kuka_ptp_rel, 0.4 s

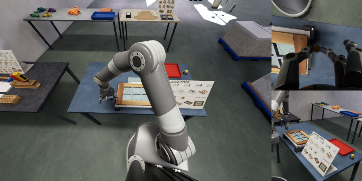R joints -38 41 27 103 -39 50 -38, 347 468 941, 1 0 -100, -24 97 0, 18, tips 0 -21 175, 30 95 176, 0 20 178, -30 95 176. Torso joints 825. Base. Head 11 57. Camera 9 171 1681, 53 10 -84, 19 -98 0

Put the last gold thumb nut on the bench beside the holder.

PTP_REL {A1 -6.24, A2 0.95, A3 -6.93, A4 -3.16, A5 6.69, A6 -0.55, A7 28.23}
GRIP(3.4)
